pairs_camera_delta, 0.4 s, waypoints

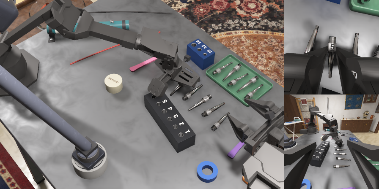R 252 41 1130, -66 -51 55, 74 -56 37, 66. L 131 -37 1424, 24 41 88, 74 51 -44, 16. Camera 1109, -3 -62 -78

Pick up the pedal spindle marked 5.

R: position x=-1 y=-16 z=+14 rotation rx=-4.3 ry=-3.8 rz=+0.6 grip=-16 | L: position x=-1 y=-3 z=+1 rotation rx=+1.4 ry=+1.3 rz=+0.3 grip=-4
